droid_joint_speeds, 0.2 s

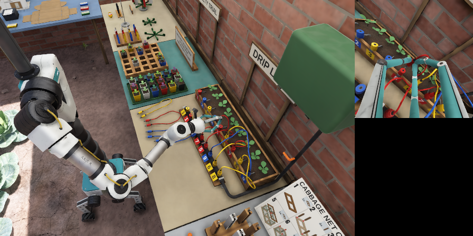R joints 39 34 -62 89 -8 -27 146, 786 -72 201, 87 37 -33, 42 -90 11, 7, tips 0 -13 199, 4 6 198, -5 6 198. Torso joints 427. Base. Camera 436 -760 1156, 10 61 -79, 98 -18 -1

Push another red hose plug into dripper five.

[-0.23, -0.27, 0.31, -0.40, -0.31, 0.38, -0.10, 0.91, 0.000, 0.000, 0.000, 0.000, 0.000, 0.000, 0.000, 0.000, 0.000, 0.000, 0.000, 0.000, 0.00]
